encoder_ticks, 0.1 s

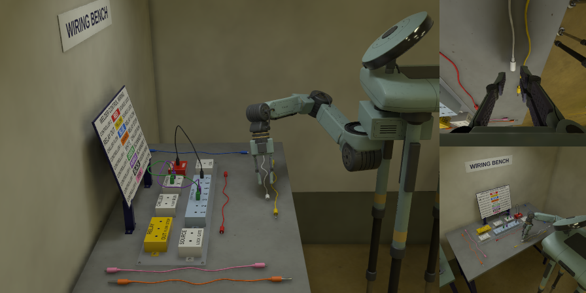R joints 77 103 -73 124 -53 85 140, 569 2 75, -10 33 -94, -100 -1 10, 28. Torso joints 597. Base. Camera 634 1673 877, 6 -93 -37, -100 -5 -3
2921,3218,1213,3458,1442,3012,3645,28,597,0,0,2048

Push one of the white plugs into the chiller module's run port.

2928,3201,1188,3474,1424,2987,3649,28,597,0,0,2048
